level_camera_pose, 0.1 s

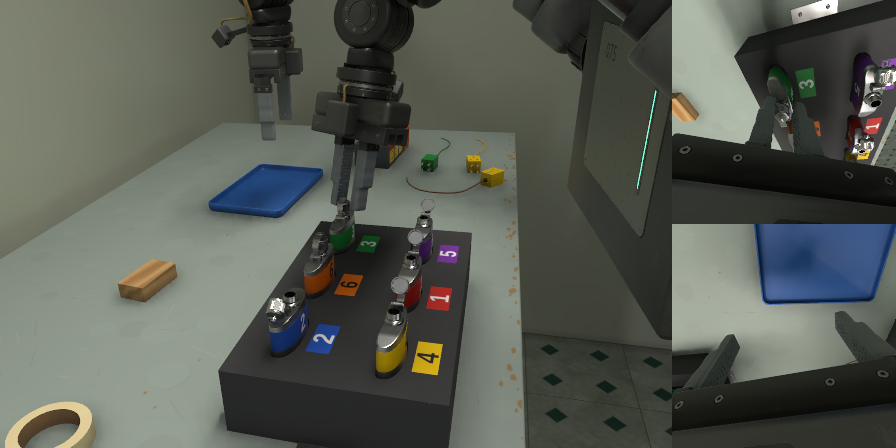R -104 242 926, 0 100 0, 13 0 99, 110. L 6 270 659, -17 97 -19, 74 0 -67, 20. Camera 396, -2 42 91, 100 4 0
R474560481500600500513500599110 L501567415483597481574500433020

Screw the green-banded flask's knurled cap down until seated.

R474561481 L500567415495597475599500483020
